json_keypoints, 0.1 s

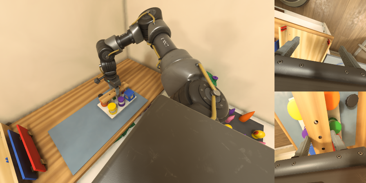R 501 -364 936, 0 0 -100, 99 -13 0, 56. L 334 475 1081, 0 0 -100, 0 100 0, 110. Base. Head -54 48. Camera 96 -65 1458, 39 -55 -74, -81 -58 0
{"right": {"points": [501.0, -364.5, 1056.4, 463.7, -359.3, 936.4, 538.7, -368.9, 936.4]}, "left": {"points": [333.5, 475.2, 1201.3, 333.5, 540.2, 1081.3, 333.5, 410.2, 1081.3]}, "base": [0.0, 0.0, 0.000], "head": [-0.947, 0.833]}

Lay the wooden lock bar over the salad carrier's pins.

{"right": {"points": [501.1, -370.4, 1049.7, 470.9, -367.0, 929.6, 532.2, -372.9, 929.8]}, "left": {"points": [333.6, 475.9, 1200.8, 333.6, 540.8, 1080.7, 333.6, 410.8, 1080.8]}}
